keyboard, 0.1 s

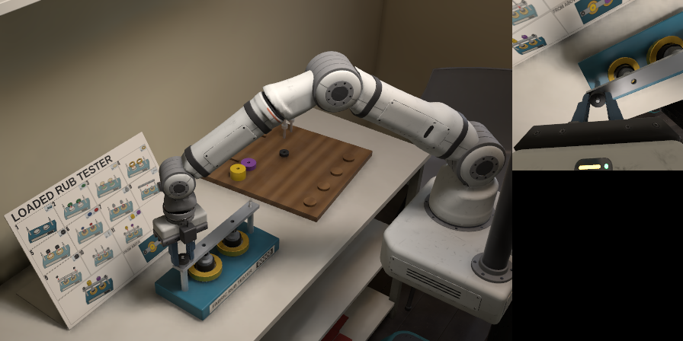R -158 1060 1135, -1 100 1, 83 0 55, 28. Base. Camera 1203, 0 58 81, 100 -1 0

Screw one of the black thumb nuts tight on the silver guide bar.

> z10
